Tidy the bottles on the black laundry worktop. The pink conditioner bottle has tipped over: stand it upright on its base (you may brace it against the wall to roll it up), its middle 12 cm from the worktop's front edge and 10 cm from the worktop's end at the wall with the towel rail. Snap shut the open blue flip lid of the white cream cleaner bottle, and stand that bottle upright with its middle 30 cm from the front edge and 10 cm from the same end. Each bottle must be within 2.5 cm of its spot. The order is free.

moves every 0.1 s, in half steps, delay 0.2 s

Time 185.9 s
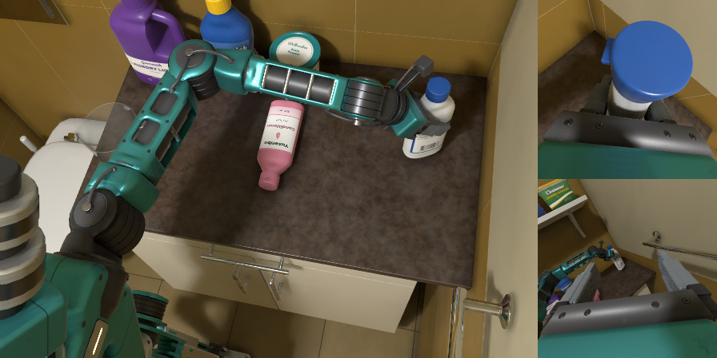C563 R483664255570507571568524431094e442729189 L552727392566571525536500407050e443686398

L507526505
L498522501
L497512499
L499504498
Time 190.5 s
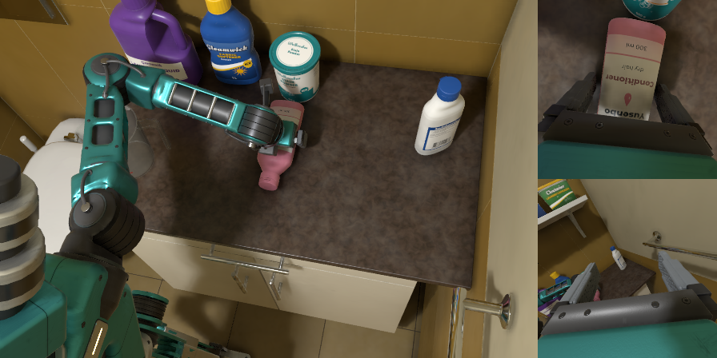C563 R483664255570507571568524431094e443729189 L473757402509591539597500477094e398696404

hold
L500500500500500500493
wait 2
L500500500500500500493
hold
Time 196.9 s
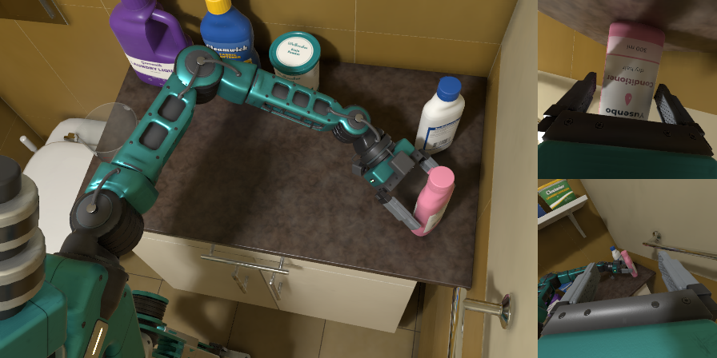C563 R483664255570507571568524431094e443729189 L545739350566541437569500572094e442690398

L452470547
L448466551
L452470547e437512512
L461474538e445516507
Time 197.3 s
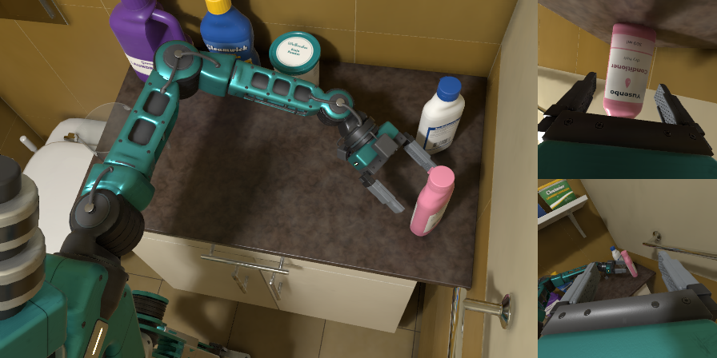C563 R483664255570507571568524431094e443729189 L537734358566541437569500572094e431690402

L472482528
L480488519
L489494510
hold
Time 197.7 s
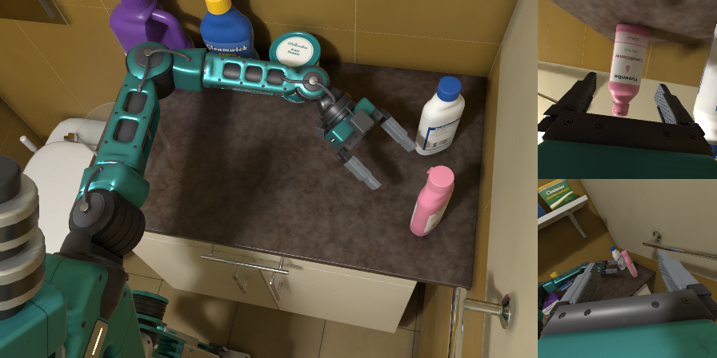C563 R483664255570507571568524431094e443729189 L528728366566541437569500572094e419693404

hold
hold
hold
hold
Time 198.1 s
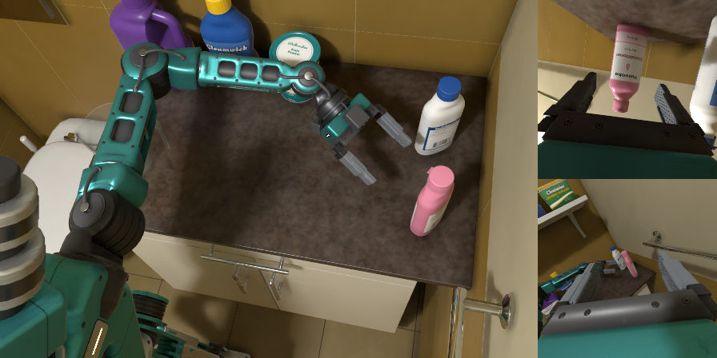C563 R483664255570507571568524431094e443729189 L527728368566541437569500572094e418693405

hold
hold
hold
hold
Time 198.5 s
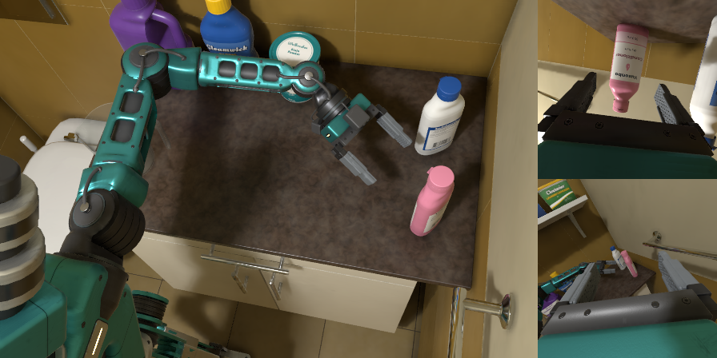C563 R483664255570507571568524431094e443729189 L527728368566541437569500572094e418693405

hold
hold
hold
hold
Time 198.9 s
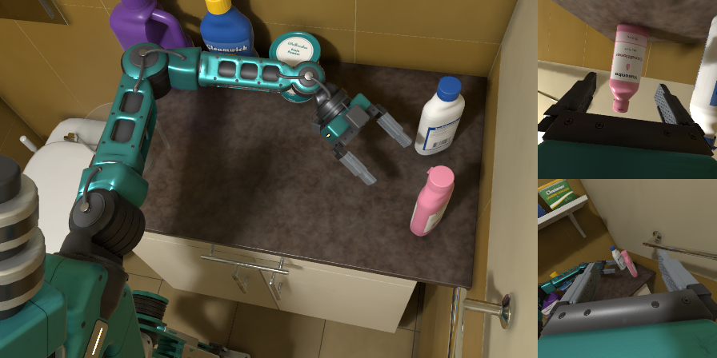C563 R483664255570507571568524431094e443729189 L527728368566541437569500572094e418693405

done
